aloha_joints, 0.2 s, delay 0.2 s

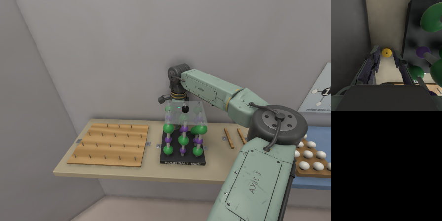R joints 41 105 -92 83 -76 89 -51, 808 8 30, 2 -1 -100, -100 -4 -2, 35. Torso joints 604. Camera 244 8 500, 81 8 -58, 9 -100 0
[0.720, 1.837, -1.604, 1.446, -1.319, 1.560, -0.893, 0.29, 0.604]

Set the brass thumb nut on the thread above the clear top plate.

[0.721, 1.826, -1.615, 1.453, -1.329, 1.547, -0.889, 0.16, 0.604]
